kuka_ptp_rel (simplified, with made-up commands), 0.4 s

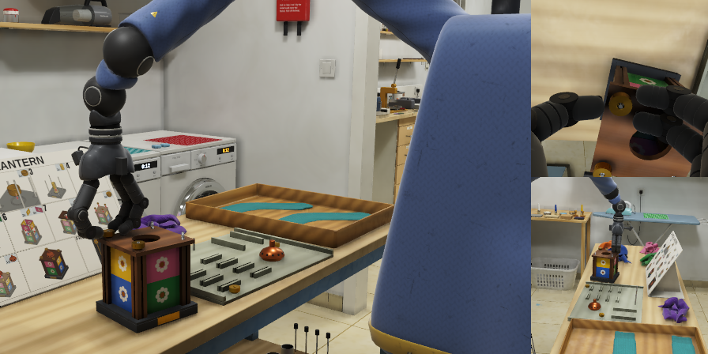R joints 131 -6 -133 98 -37 34 -75, 708 177 156, 0 0 -100, 1 -100 0, 29, tips 0 -26 158, 15 25 160, -15 25 160. Torso joints 627. Camera -242 975 506, 58 -79 -19, -80 -59 2

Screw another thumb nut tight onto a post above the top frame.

PTP_REL {A1 4.79, A2 -4.28, A3 -7.26, A4 1.16, A5 12.31, A6 1.86, A7 -40.51}
GRIP(28.7)
